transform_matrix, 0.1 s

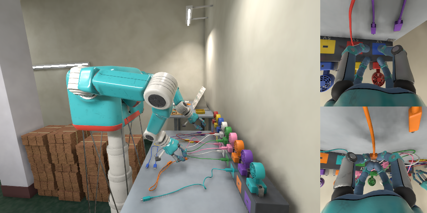R 400 -66 54, 64 30 -71, 7 89 45, 10, tips 0 -16 121, 16 0 121, 0 7 116, -5 0 116. L 499 367 74, 68 19 -71, -67 55 -50, 29, tips 0 22 123, 21 0 123, 0 -21 123, -21 0 123. Base. Camera 466 -827 465, -22 96 -19, 97 22 -5
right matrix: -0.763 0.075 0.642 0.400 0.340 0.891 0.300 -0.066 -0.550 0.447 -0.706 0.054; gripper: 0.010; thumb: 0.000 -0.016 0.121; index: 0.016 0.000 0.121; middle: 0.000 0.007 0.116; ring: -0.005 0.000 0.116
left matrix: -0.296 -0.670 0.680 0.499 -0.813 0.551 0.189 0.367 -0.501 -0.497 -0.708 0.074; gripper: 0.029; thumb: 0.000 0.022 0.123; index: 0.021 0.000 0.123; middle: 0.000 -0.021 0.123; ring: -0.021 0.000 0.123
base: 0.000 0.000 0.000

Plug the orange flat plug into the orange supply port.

right matrix: -0.756 0.111 0.645 0.410 0.370 0.885 0.283 -0.080 -0.539 0.453 -0.710 0.074; gripper: 0.000; thumb: 0.000 -0.003 0.114; index: -0.007 0.000 0.107; middle: 0.000 -0.002 0.110; ring: 0.003 0.000 0.111
left matrix: -0.296 -0.671 0.680 0.499 -0.813 0.551 0.189 0.367 -0.501 -0.497 -0.708 0.073; thumb: 0.000 0.021 0.123
